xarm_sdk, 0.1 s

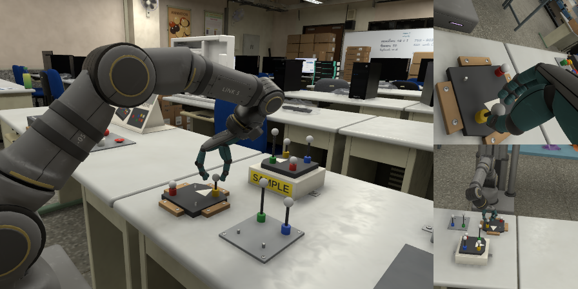R 477 31 67, 0 0 -100, -55 84 0, 27, tips 13 19 105, 17 59 106, 4 59 105. Base. Camera 34 -434 326, 67 69 -28, 72 -69 2
arm.set_servo_cartesian([476.7, 31.0, 66.8, -179.9, 0.0, -146.6])
arm.set_gripper_position(288)
arm.move_thumb(12.7, 19.2, 104.7)
arm.move_index(17.4, 59.1, 105.8)
arm.move_middle(3.8, 59.1, 105.1)
base.move(0.0, 0.0, 0.0)

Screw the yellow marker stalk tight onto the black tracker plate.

arm.set_servo_cartesian([480.1, 27.8, 68.4, -179.8, -0.1, -146.8])
arm.set_gripper_position(232)
arm.move_thumb(12.7, 23.2, 103.7)
arm.move_index(17.4, 55.1, 104.7)
arm.move_middle(3.8, 58.9, 105.1)
base.move(0.0, 0.1, 0.0)
